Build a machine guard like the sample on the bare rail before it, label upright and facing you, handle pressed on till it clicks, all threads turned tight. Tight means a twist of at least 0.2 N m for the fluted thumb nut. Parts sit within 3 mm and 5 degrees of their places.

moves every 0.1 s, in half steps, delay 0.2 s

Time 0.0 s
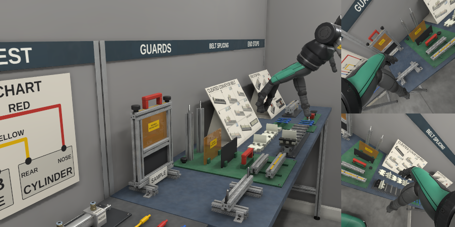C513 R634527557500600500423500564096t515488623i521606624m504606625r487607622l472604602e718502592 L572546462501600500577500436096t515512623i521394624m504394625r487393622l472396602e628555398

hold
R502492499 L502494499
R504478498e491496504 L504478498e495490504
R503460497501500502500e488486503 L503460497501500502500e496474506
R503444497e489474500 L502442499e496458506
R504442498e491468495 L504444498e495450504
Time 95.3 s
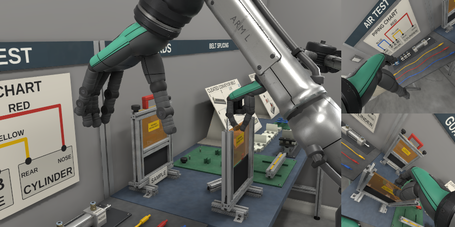C513 R543557469496600502413495550001t515537624i523553625m506552625r490540565l479539559e619514524 L483526356501600500586499448096t515512623i521394624m504394625r487393622l472396602e546538303

R500386500r500500497e501454486
R498378499r500500497l500500498e501448483
R497380503r500500497l500500498
R497384520
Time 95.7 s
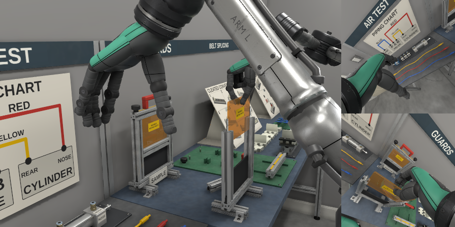C513 R543536469496600502414495550000t515538624i523553624m505552625r491540561l479539555e620506522 L483526356501600500586499448096t515512623i521394624m504394625r487393622l472396602e546538303

R497402542498500499500r500501497l500501498
R494446575
R493496602
R491536613r499501499l500501499e553540533
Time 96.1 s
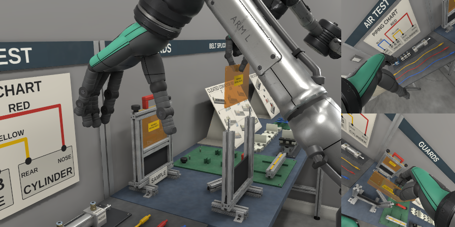C513 R542515474496600501413496550000t515538624i523553624m505552625r491540558l479540553e621498519 L483526356501600500586499448096t515512623i521394624m504394625r487393622l472396602e546538303

R492552612
R493556607
R492556606r500501499l500501499
R492554606
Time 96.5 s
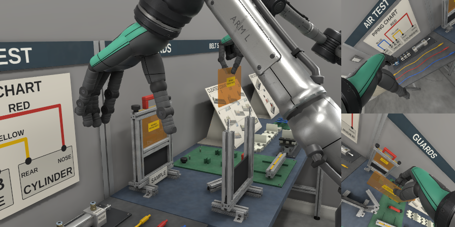C513 R540522496496600501413496550000t515538624i523553624m505552625r490541557l478541552e630505524 L483526357501600500586499448096t515512623i521394624m504394625r487393622l472396602e546538303

R493554607
R493556607502502501500
R493556607e526524506
R492556606e522520505
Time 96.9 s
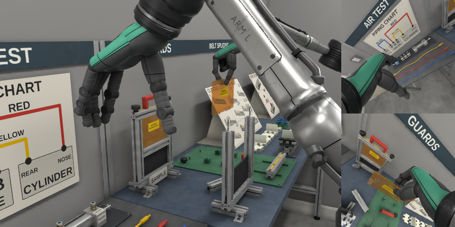C513 R539533518496600501413496550000t515538624i523553624m505552625r490542556l478542551e638514528 L483526356501600500586499448096t515512623i521394624m504394625r487393622l472396602e546538303

R492554606
R490558605
R491562601
R492574591
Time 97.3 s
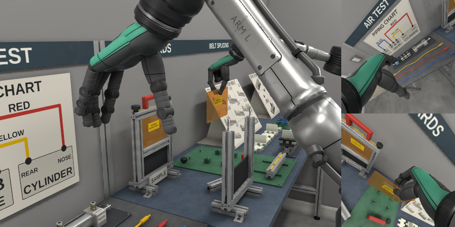C513 R537544539496600502414496551000t515538624i523553624m505552625r490542556l478542551e642518529 L483526356501600500586499448096t515512623i521394624m504394625r487393622l472396602e546538303

R494588575
R494602552t500513495r500501500
R495606529e503526500
R497598510
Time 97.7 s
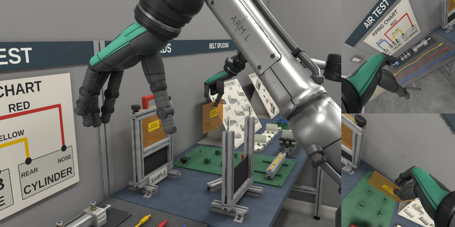C513 R536561557496600502414496551000t515538624i523553624m505552625r490542556l478542551e642524530 L483526356501600500586499448096t515512623i521394624m504394625r487393622l472396602e546538303

R499580502
R500564497
R498546499
R498524499
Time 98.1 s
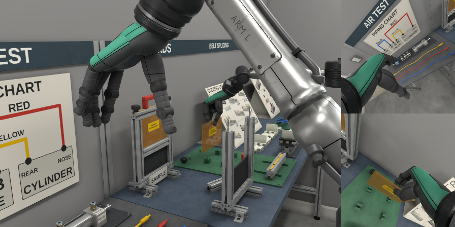C513 R535579559496600502414496551000t515538624i523553624m505552625r490543556l478542551e641529530 L483526356501600500586499448096t515512623i521394624m504394625r487393622l472396602e546537303

hold
hold
hold
hold
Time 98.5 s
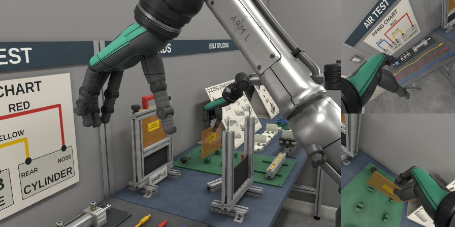C513 R535584559496600502414495551000t515538624i523553624m505552625r490543556l478542551e641531530 L483526356501600500586499448096t515512623i521394624m504394625r487393622l472396602e546538303

hold
hold
hold
R504498498500494500500
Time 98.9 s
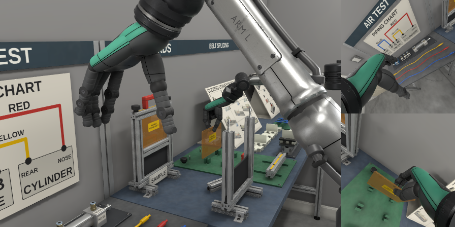C513 R535584559496600502414495551000t515538624i523553624m505552625r490543556l478542551e641531530 L483526356501600500586499448096t515512623i521394624m504394625r487393622l472396602e546537303

R506498499501488498500
R506504499
R504510501500496500500
R503516500
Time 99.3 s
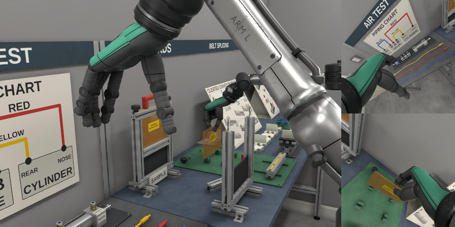C513 R535584559496600503412495546000t515538624i523553624m505552625r490543556l478542551e642531530 L483526356501600500586499448096t515512623i521394624m504394625r487393622l472396602e546537303

R500516500
R500520500
R500522500
R500516500
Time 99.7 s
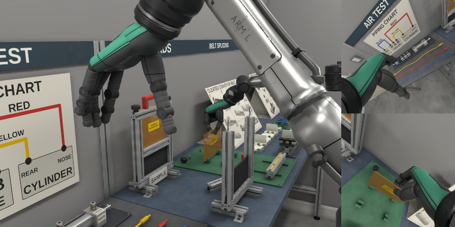C513 R536587559496600502411495546000t515538624i523553624m505552625r490543556l478542551e642532530 L483526356501600500586499448096t515512623i521394624m504394625r487393622l472396602e546538303

R500506500
hold
hold
Rt499506498i499497499m500496498
R500496500t499500500i500499500m500499500
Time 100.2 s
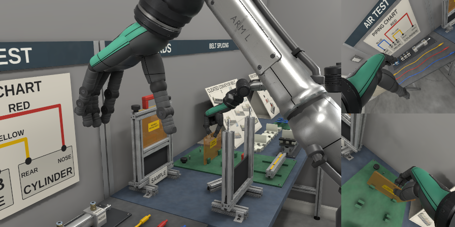C513 R536590559496600502411495546000t515538624i523553624m505552625r490543556l478542551e642533530 L483526356501600500586499448096t515512623i521394624m504394625r487393622l472396602e546537303

Rt500499500i500501500m500501500
Rt500499500i500502500m500502500
Rt500499500i500503500m500503500
Rt500498500i500503500m500503500
Rt500496500i500505500m500507500r500500503l501498502
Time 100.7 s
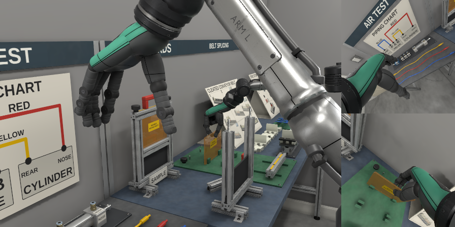C513 R536589559496600502411495546004t514535624i523554625m505553625r490543556l478542551e642533530 L483526356501600500586499448096t515512623i521394624m504394625r487393622l472396602e546537303

Rt501497500i500505501r500499504l500499503
Rm501505500r500497505l501498506
Ri500502500r500498505l500499504
Ri500501500r500500504
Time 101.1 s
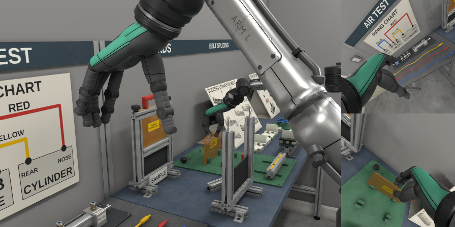C513 R536589559496600502411495546013t514532624i523560625m505560625r490542558l478541553e642533530 L483526356501600500586499448096t515512623i521394624m504394625r487393622l472396602e546537303

Rr500501503l500500502
R501490498t500494500i500506500m500505500r500500502
R501474498t500489500i500511500m500511500r500500502l500500502
R500464500500494500500t500489500i500511500m500511500r500499501
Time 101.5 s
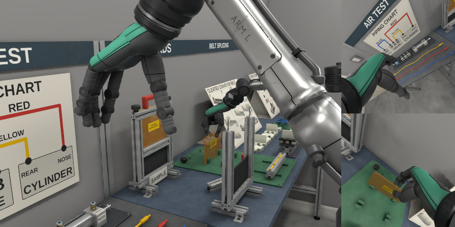C513 R536589559496600502411495546015t515532624i523562625m506562625r490541564l478540557e642533530 L483526356501600500586499448096t515512623i521394624m504394625r487393622l472396602e546538303

R500468500500484497500
R500472500498474496500
R500472500497466495500l501499501e486488502
R498472499498462496500
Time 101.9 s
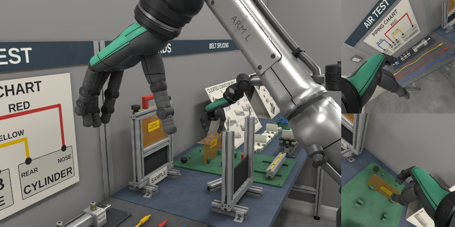C513 R536584559496600502409496542038t515521624i523573625m506574625r490540566l478540559e642532530 L483526356501600500586499448096t515512623i521394624m504394625r487393622l472396602e546537303

R498476493498460496500
R497484482500458497500
R497494475498458499500
R497500469500458500500
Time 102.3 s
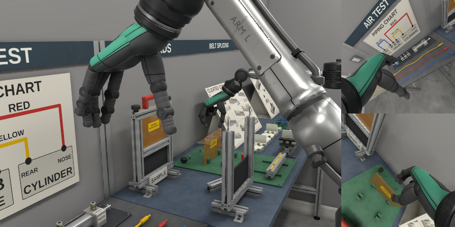C513 R536579558499600500402499518039t515520624i523574625m506574625r490540566l479539560e640530530 L483526356501600500586499448096t515512623i521394624m504394625r487393622l472396602e546538303

R497504469500460500500
R495504468500460500500
R495504468500460500500
R496502466500458500500
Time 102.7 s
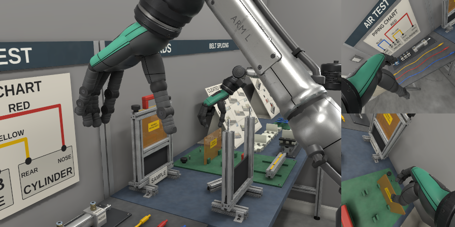C513 R535578553500600500401500490039t515520624i523574625m506574625r490540566l479539560e637532529 L483526356501600500586499448096t515512623i521394624m504394625r487393622l472396602e546538303

R498502468500460500500
R498502468498460499500e473498496
R497502469498460499500
R495500468500458500500
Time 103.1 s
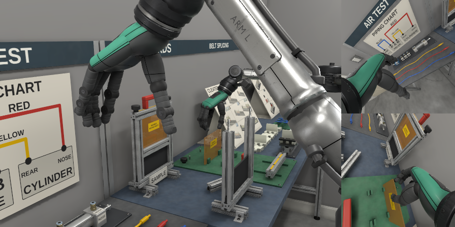C513 R534579546500600501407500462039t515520624i523574625m506574625r490540566l479539560e633533529 L483526356501600500586499448096t515512623i521394624m504394625r487393622l472396602e546538303

R496504466500458500500
R496504466500460500500
R495504468500460500500
R498504468500460500500
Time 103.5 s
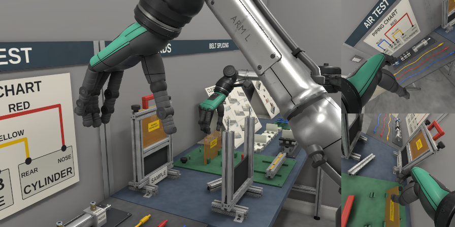C513 R533580540500600500422500438039t515520624i523574625m506574625r490540566l479539560e627533527 L483526356501600500586499448096t515512623i521394624m504394625r487393622l472396602e546538303

R496506466500460500500
R498508465500460500500
R497510462498460499500
R498512460498460499500
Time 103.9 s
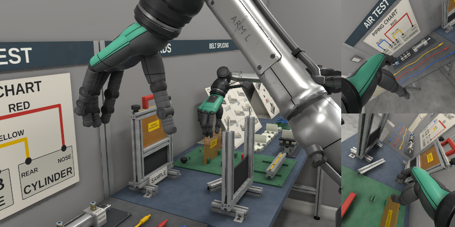C513 R533581533500600500442500419039t515520624i523574625m506574625r490540566l479539560e621535525 L483526356501600500586499448096t515512623i521394624m504394625r487393622l472396602e546538303

R498514458500460500500
R499518456500458500500e471502485
R499520453500458500500e468500485
R498522455500460500500
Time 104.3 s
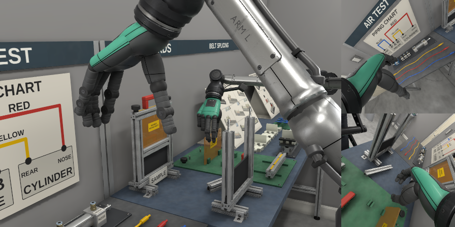C513 R532583525500600500467500406039t515520624i523574625m506574625r490540566l479539560e614536522 L483526356501600500586499448096t515512623i521394624m504394625r487393622l472396602e546538303

R498522455500460500500
R501522454500460500500
R499522453500460500500
R499524453500460500500
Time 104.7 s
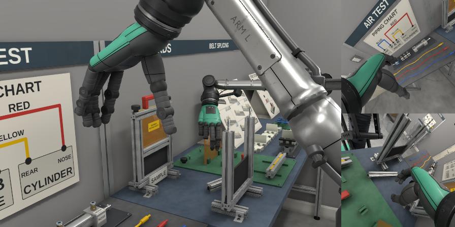C513 R532588516499600500495500400039t515520624i523574625m506574625r490540566l479539560e609537519 L483526356501600500586499448096t515512623i521394624m504394625r487393622l472396602e546538303

R499524453501460498500
R501522454501460498500
R499520453498460499500
R500520459498464499500
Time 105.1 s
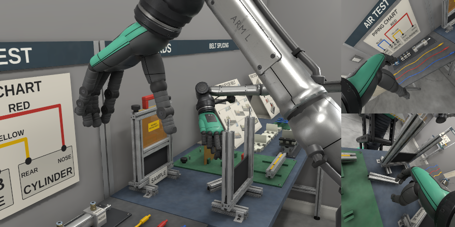C513 R532592507500600500523500403039t515520624i523574625m506574625r490540566l479539560e603539515 L483526356501600500586499448096t515512623i521394624m504394625r487393622l472396602e546538303

R500518464500468500500
R500514472500476500500e484498485
R500510477500482500500
R500506487500488500500
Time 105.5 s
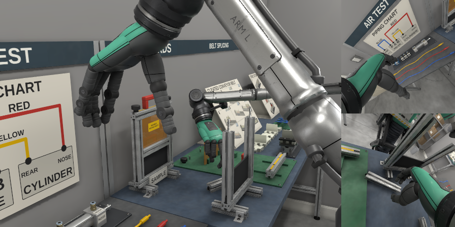C513 R532596499500600500547500412039t515520624i523574625m506574625r490540566l479539560e598541511 L483526356501600500586499448096t515512623i521394624m504394625r487393622l472396602e546538303

R501502493
hold
hold
hold
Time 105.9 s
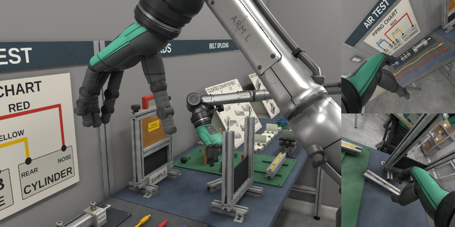C513 R532598495500600500555500417039t515520624i523574625m506574625r490540566l479539560e596541509 L483526356501600500586499448096t515512623i521394624m504394625r487393622l472396602e546538303

R501514493
R500528487
R503540484502502501500
R502544488
R502542491
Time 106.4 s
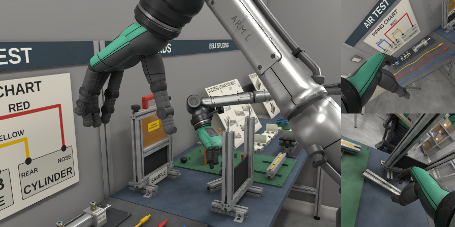C513 R532601494500600500555500416039t515520624i523574625m506574625r490540566l479539560e596542508 L483526356501600500586499448096t515512623i521394624m504394625r487393622l472396602e546538303

R501538496
R500532500
R500530500
R499516504
